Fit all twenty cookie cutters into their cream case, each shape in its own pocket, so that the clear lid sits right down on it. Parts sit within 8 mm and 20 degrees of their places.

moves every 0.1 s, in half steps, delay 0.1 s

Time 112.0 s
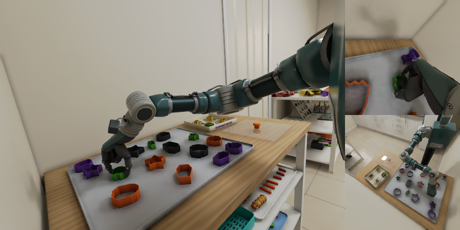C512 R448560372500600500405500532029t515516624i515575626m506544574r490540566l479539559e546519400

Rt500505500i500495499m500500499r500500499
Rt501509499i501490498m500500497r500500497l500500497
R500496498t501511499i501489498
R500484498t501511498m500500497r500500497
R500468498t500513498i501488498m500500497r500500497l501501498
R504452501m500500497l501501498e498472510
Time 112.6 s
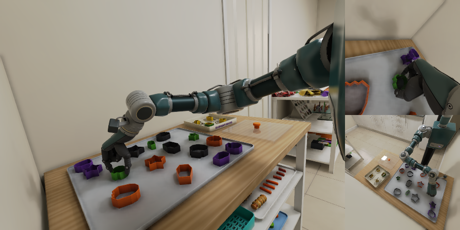C512 R448559372500600500405500532027t515517624i515574625m506544571r490540563l479539557e546519400

R509444506500504500500m500500497r500500497l501501498e500466512
R524452521500512500500t501512498m500500497r500500497l500500498
R544470537500520500500
R565486560500530500500m500500497r500501497l500500498
R580496577500540498500
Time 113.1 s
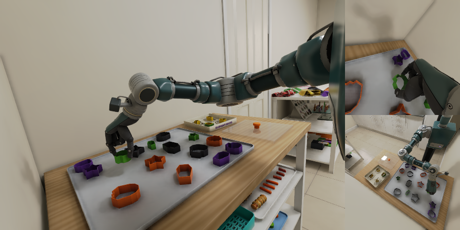C512 R453547377499600500408499540026t515517624i515574625m506544566r490540559l479540553e549513404

R589500585500544498500e577500532
R593500586500546500500m500501498r500501499l500501499e582492531
R593500588500546500500
R593500588500546498500
R591500587500546498500r499501499
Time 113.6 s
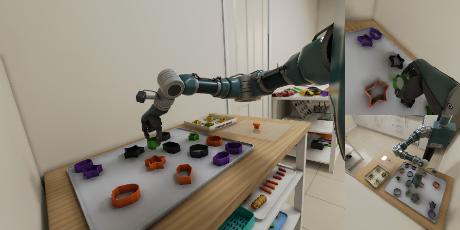C512 R477547400499600500431499573027t515517624i515574625m506545563r490541557l478541551e571512412

R591500587500544498500
R593500588500544498500e578486507
R593498588500546500500e575482505
R593498588500546500500e567482501
R593500588500546498500
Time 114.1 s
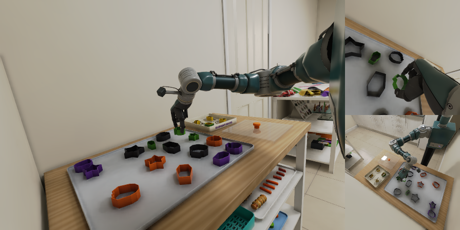C512 R502547424499600500468500595027t515517624i515574625m506545562r490542556l478542551e592510415

R591500588500546498500
R591500588500544500500
R593498588500544500500
R593498588500546498500e540482494
R591498588500546498500
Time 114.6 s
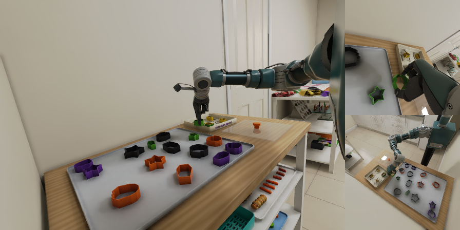C512 R527547449499600499510501600027t515517624i515574625m506545562r490542556l478542551e608506414

R591498588502546498500
R591500586502544498500
R585498582500542500500
R575496572500538500500
R563496562502532498500
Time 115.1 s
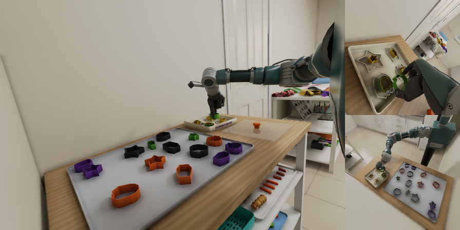C512 R552547473500600499550501587027t515517624i515574625m506545562r490542556l478542551e614504413

R546498544502522498500
R531498529502516500500
R520500514502510500500e495496503
R509502506e498496502
R502508500e498498502
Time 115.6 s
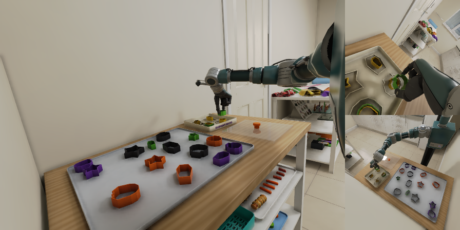C512 R564547485499600500566501575027t515517624i515574625m506545562r490542556l478542551e613503413

R498512498e496504501
R501514496
R501516496
R501512496
hold
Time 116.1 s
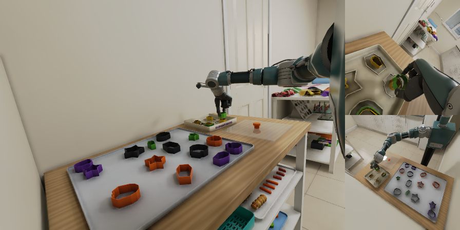C512 R564551485500600500566500575027t515517624i515574625m506545562r490542556l478542551e613504413

hold
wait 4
R500500498t500511498r500501500
R498502500
R498506500
R500508498
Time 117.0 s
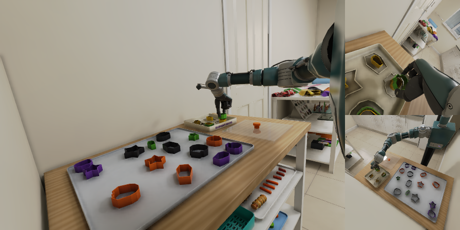C512 R564552485500600500566500575027t515517624i515574625m506545562r490543556l478542551e612504413

R501508496
R501508496
R501508496
R501510496
R500510498
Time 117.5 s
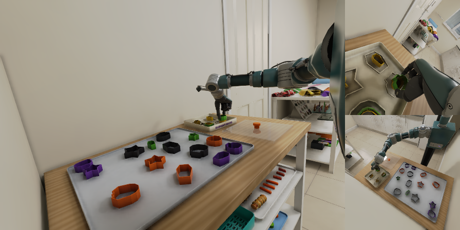C512 R564555485500600500566500575027t515517624i515574625m506545562r490543556l478542551e612505413

R500508498500502500500
R499508496
R499508496
R500508498
R500508498
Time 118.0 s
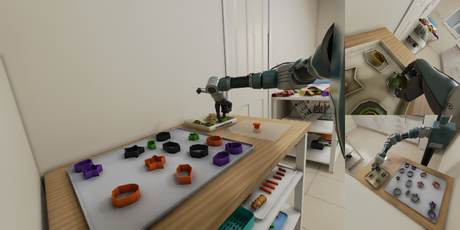C512 R564558485500600500567500574027t515517624i515574625m506545562r490543556l478542551e612506413

R501508496
R501506496
hold
hold
hold
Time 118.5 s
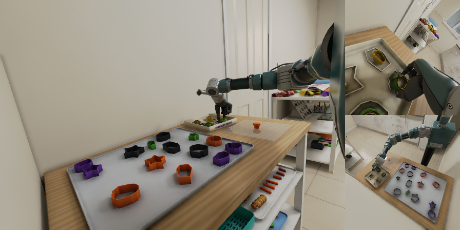C512 R564560485500600500567500574027t515517624i515574625m506545562r490543556l478542551e612507413

Rt500506499i501494499
Rt500501500i500499500
Rt500499500i500501500
Rt500499500i500502500
Rt500498500i500502500
Rt500497500i500503500
hold
Rt500499500i500503500m500499505r500499502l500499501
Rm500499506r500498506l501498505
Rm500501507r500499504l500499504
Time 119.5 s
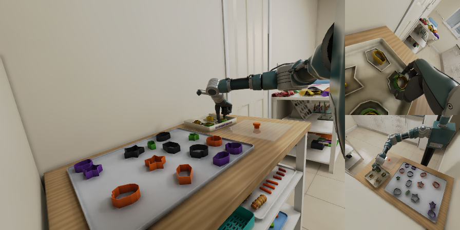C512 R564560485500600500567500574034t514513624i515579625m506544565r490542557l478541552e612507413

R500490498m500500506r500499503l500499503
R500476498m500500505r500500502l500500502
R497460493500498500500m500499504
R492448488500494500500r500500502l501500502
R477448473500486500500r500500502
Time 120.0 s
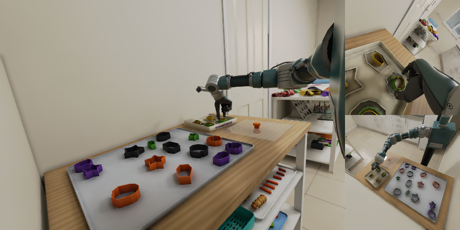C512 R564554485500600500566500575034t514513624i515580625m506544574r490541562l478540557e612505413

R459462451500472500500r500500502l500500502
R438478431500458500500r500500502
R422490413500446500500l500500501e515490497
R411500403500440500500r500499501
R410502400500438500500
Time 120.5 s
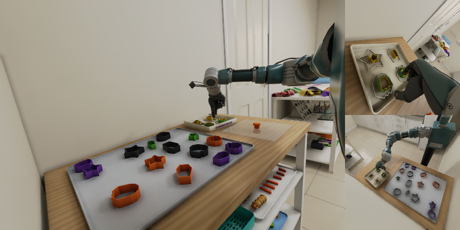C512 R548547469500600500535500594034t514513624i515580625m506543574r490541565l478540559e616503412

R410510400498438500500
R410516400498438500500
R417522406500442500500
R425524416500448502500
R442518435500460502500
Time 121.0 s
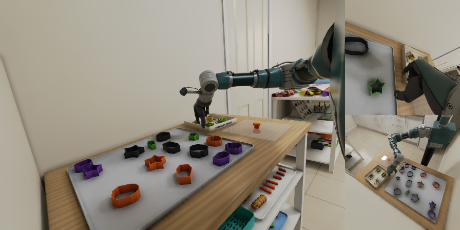C512 R524551443501600501480500598034t514513624i515580625m506543574r490540566l478540559e613506413

R462512456500474502500e489504502
R478504475500486500500
R492500488500494500500
hold
R500498498
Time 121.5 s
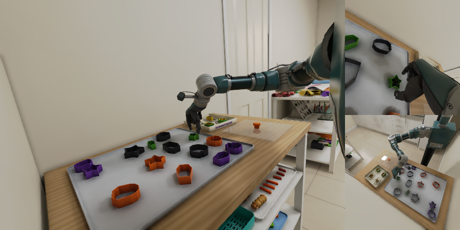C512 R517554435501600500463500593034t514513624i515580625m506543574r490540566l478540559e609508413

hold
hold
R503510496t500505500i500495500
R505522497498500502500
R505524497i500495500
R502520498t500504500i500495500
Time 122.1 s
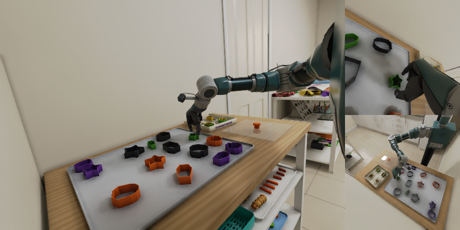C512 R517556435500600500463500593029t514516624i515576625m506543574r490540566l478540559e610508413

R500514498t500504500i500495500
R499508496i500495500
Rt500504500i500495500
Rt500504500i500495500
R500498498t500504500i500495500
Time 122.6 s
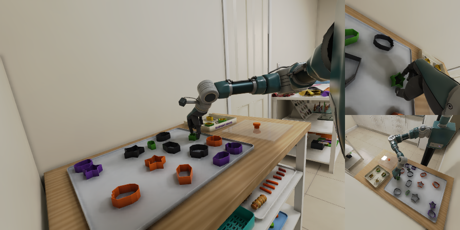C512 R517560435500600499463501593020t515521624i515569625m506543574r490540566l478540559e610509412

Rt500504500i500495500
Rt500504500i500495500
Rt500502500i500497499
Rt501506499i501493498m500500498r500500499l501500499
Rt501511497i502489496m500500497r500500497l501500497
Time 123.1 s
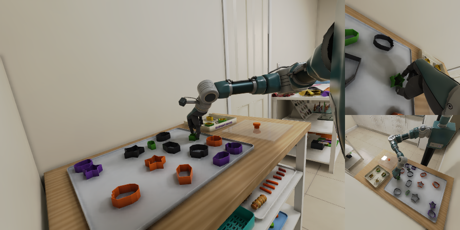C512 R517560435500600499463501593015t515524625i515565626m506543574r490540566l478540559e610509412

R500496498m500500497
R501484496t501513497i502489497m500500497r500500497
R500468498m500500497r500500497l500500498
R502452500m500500497l501501498
R503444507i501488497m500500497r500500497l501501498
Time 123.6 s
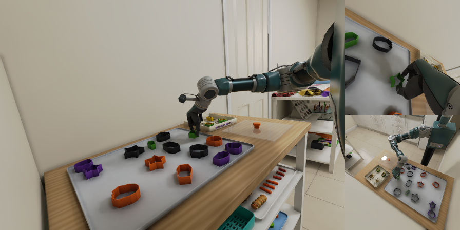C512 R517555435500600499463501593013t515525624i516564625m507544569r490540561l479540555e610508413

R507454526500502500500t501511498m500500497r500501497l500501498
R512472551502504498500
R518486581502506498500m500500497r500501498l500500498
R522494602500506500500
R525498611500508500500t502513497i502489497m500501497r500501498l500501498e500490502
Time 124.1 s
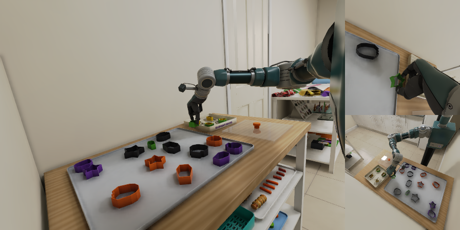C512 R520547450500600500466500594014t515525624i515564625m507544565r490541558l479541552e611505413

R526498613502508500500
R526498613502508500500
R525498609502506500500t501512497r499502499
R522498596502506500500
R518498581504506501500
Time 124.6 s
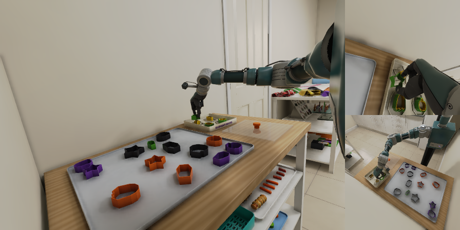C512 R528547480500600499472501596014t515525624i516564625m507545563r490542556l478542551e607504414

R513500560504504501500
R508502540
R504508521502502500500
R503512507
R500516500
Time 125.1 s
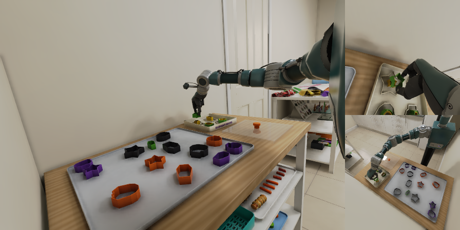C512 R531548493500600500475500597014t515525624i516564625m507545563r490543556l478542551e601505415

R500514498
R499510496
R501504496
R501502496
hold
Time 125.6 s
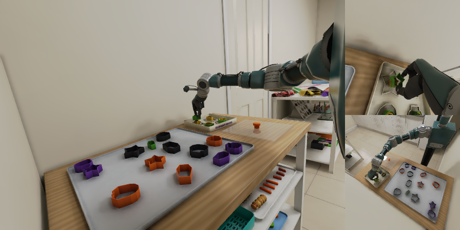C512 R531551493500600500475500597014t515525624i516564625m507545563r490543556l478542551e601506415

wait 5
R499496496
hold
hold
hold
R500498498
R502502502
R501506504500498500500
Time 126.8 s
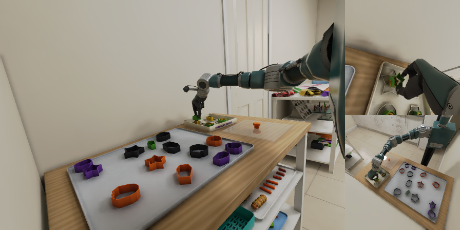C512 R531552494500600500475500597014t515525624i516564625m507545563r490543556l478542551e601506415

R500508500
R500508498
R501508496
R501508496
R501508496
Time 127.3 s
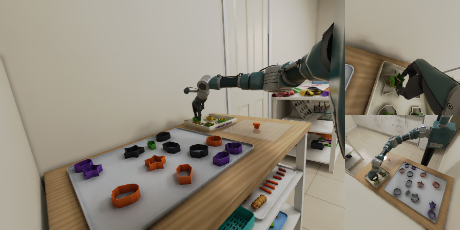C512 R531554494500600500474500597014t515525624i516564625m507545563r490543556l478542551e600507415

R500508498
R500508498
R500508498
R500508498
R501508496
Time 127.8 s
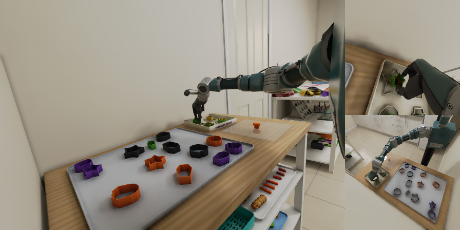C512 R531557495500600500474500597014t515525624i516564625m507545563r490543556l478542551e600508415

R501508496e495496503
R501506496e495496503
R501502496
R501502496
hold
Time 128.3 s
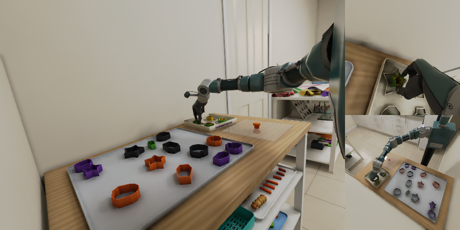C512 R531559494500600500474500597014t515525624i516564625m507545563r490543556l478542551e600508415

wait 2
R499500496t501507499i501494499
Rt500501500i500499500
Rt500499500i500501500
Rt500498500i500501500
Rt500498500i500502500
Rt500497500i500502500
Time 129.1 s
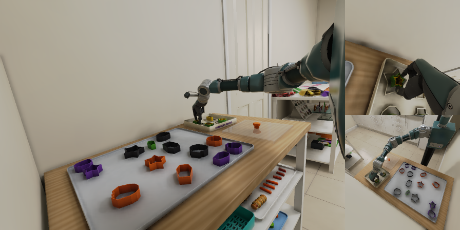C512 R531560494500600500474500597017t515523624i515566626m507545563r490543556l478542551e600508415

Rt500493500i500509500m500499504r500499502l500499501
R501496496t500488500i500514500m500499506r500498506l501498505
R501482496t500485500i500517500m500500506r500499504l500499504
R501466496t500487500i500514500m499500506r501497504l501498504
R497450493t500493500m499500505r500498504l501498503
R489446484m500500504l501499503
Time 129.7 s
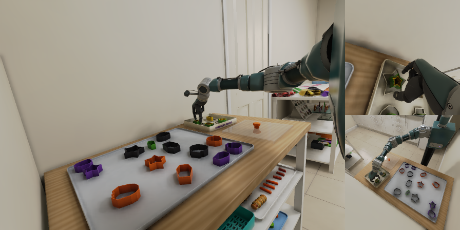C512 R531556494500600500474500597042t515507625i515585626m507544570r490541561l478540555e600507415

R469454461r500500502
R451470441i500501499r500500502l500500501
R432484421m500500501r500501502l500500501
R421494407l500500501
R414500399e461506502
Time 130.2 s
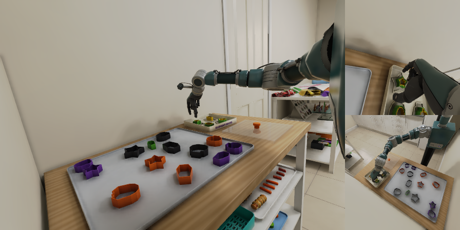C512 R520547483500600501474499597047t515505625i515589625m506544574r490539565l479539558e598506415

R414500399
R416498402
R416500400
R414502399498498500500
R414504399e424508491
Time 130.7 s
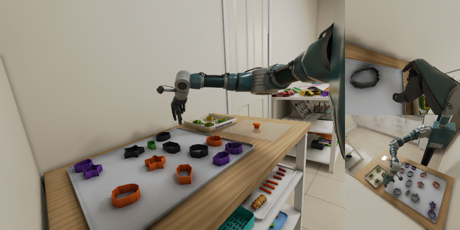C512 R497547457500600501475499597047t515505625i515589625m506544574r490540566l479539559e585508415

R416512402e421508486
R417518404e418514480
R426522414
R437520426
R456514446
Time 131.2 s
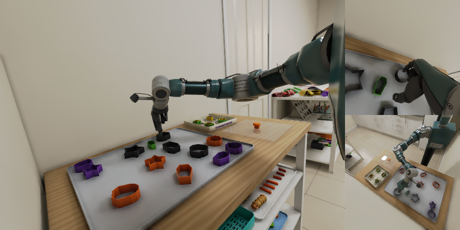C512 R474551431500600500474500596047t515505625i515589625m506544574r490540566l479539559e564512411

R472508466
R489502482
R498500491
hold
hold
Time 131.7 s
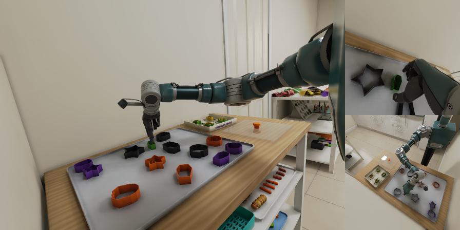C512 R467553423500600500474500596047t515505625i515589625m506544574r490540566l479539559e557514408

hold
R500510498t500504500i500494500
R500524498
R500528498i500494500
R500524498t500503500i499494500
R500514498t500503500i499494500
